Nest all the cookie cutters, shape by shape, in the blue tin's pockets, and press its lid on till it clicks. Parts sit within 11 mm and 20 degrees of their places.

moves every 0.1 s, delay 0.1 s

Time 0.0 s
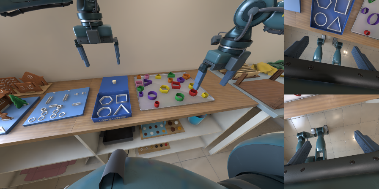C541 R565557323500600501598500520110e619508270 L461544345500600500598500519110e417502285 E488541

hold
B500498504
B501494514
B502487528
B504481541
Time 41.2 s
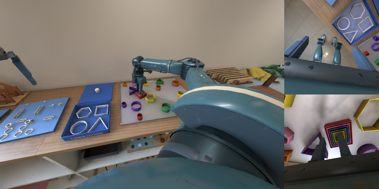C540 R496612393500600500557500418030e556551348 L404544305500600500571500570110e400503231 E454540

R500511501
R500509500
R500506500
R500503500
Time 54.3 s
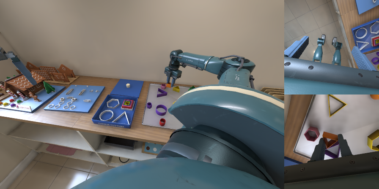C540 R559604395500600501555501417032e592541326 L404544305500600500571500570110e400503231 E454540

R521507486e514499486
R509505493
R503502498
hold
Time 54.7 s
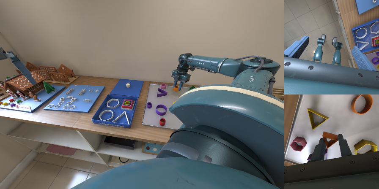C540 R566607390500600501555501417032e596541322 L404544305500600500571500570110e400503231 E454540

hold
R499502500
R499505500
R499513500
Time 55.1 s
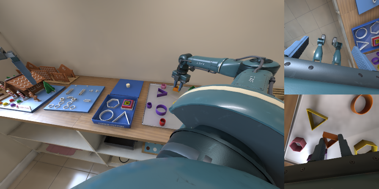C540 R566608390500600500555500417032e596541322 L404544305500600500571500570110e400503231 E454540

R500520500
R500520499
R500515500
R500508500
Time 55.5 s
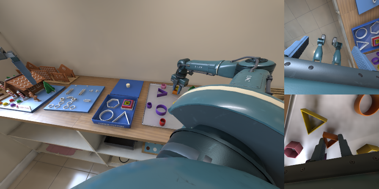C540 R566616390500600500555500417032e594541323 L404544305500600500571500570110e400503231 E454540

hold
hold
R500502500499500500509
hold
hold
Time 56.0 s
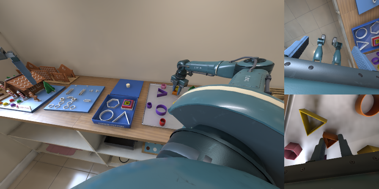C540 R566616390500600500555500417041e594541324 L404544305500600500571500570110e400503231 E454540

hold
R500498500
R501490500
R502483503
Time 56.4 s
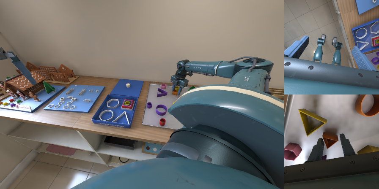C540 R566615390500600500555500417041e594541323 L404544305500600500571500570110e400503231 E454540

R509485515500505500500
R516492527500510500513
R516498527500510500500
R512499520501508500500
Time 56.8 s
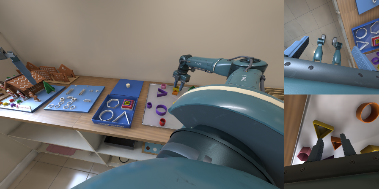C540 R572611398500600499546499411052e591543327 L404544305500600500571500570110e400503231 E454540

R507499511
hold
hold
hold
hold
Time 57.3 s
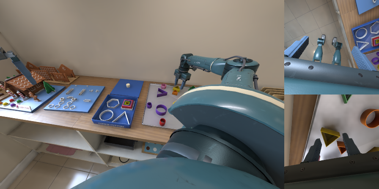C540 R574610401500600500542500409054e589543329 L404544305500600500571500570110e400503231 E454540

hold
R499507500
R499514499499501500500
R499514499
R500510500500500500489
